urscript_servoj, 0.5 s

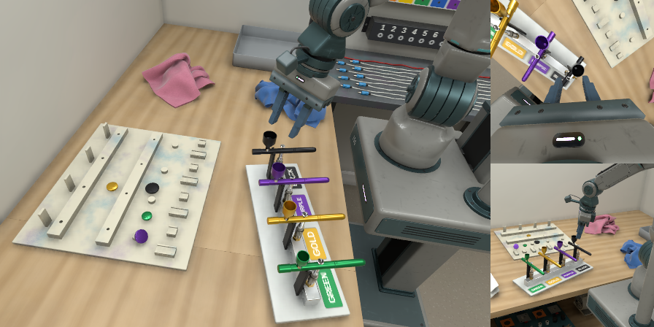R joints -75 -3 -50 131 -5 39 -30, 394 148 971, 19 7 -98, 84 -53 13, 40. Torso joints 453. Base. Camera 441 654 1341, 3 -72 -70, -99 -13 9
servoj([-1.3095, -0.0440, -0.8640, 2.2894, -0.0846, 0.6817, -0.5197])
rq_move(163)
set_torso([0.453])
set_base([0.000, 0.000, 0.0000])

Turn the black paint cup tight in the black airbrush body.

servoj([-1.2823, 0.0986, -0.9175, 2.1744, 0.1136, 0.8199, -1.6562])
set_base([0.000, 0.000, -0.0003])
